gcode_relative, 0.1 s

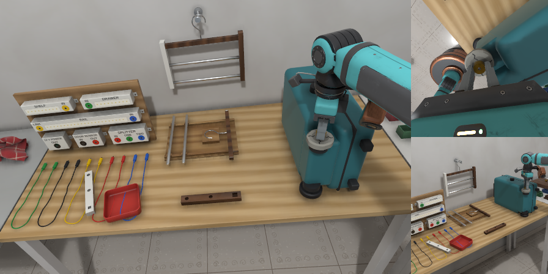R 600 -58 1043, 0 0 -100, 70 -71 0, 25. Camera 160 393 1570, 72 -22 -66, -39 -91 -12

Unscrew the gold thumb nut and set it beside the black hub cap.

G91 G1 X0.0 Y0.0 Z0.0 A0.2 B0.0 C11.7 S0.0
